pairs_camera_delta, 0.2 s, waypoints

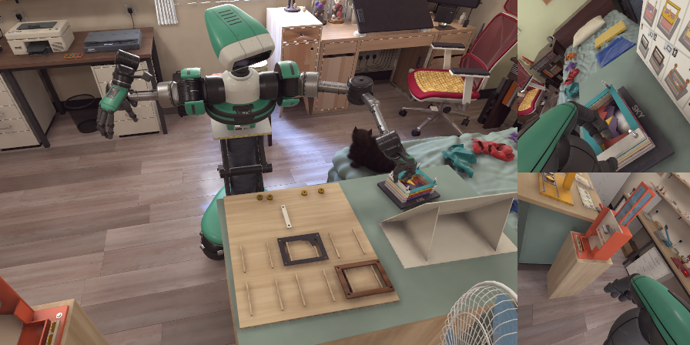R -471 -158 1113, 0 75 66, -50 57 -65, 96, tips 15 -12 123, 21 106 124, 4 106 125, -13 107 122, -28 104 102. L 543 24 1233, 1 75 66, -94 24 -26, 24, tips 15 -27 125, 24 -66 125, 6 -66 125, -10 -40 65, -22 -40 58. Base. Camera 925, 0 -75 -66

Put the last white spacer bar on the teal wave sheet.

R: position x=+0 y=+0 z=+0 thumb thumb_x=+0 thumb_y=+0 thumb_z=+0 | L: position x=-19 y=-23 z=-27 rotation rx=+0.0 ry=+0.0 rz=+0.4 grip=+1 thumb thumb_x=+0 thumb_y=-1 thumb_z=+0 index index_x=+0 index_y=+0 index_z=+0 middle middle_x=+0 middle_y=+1 middle_z=+0 ring ring_x=+0 ring_y=+0 ring_z=+1 little little_x=+0 little_y=+0 little_z=+1
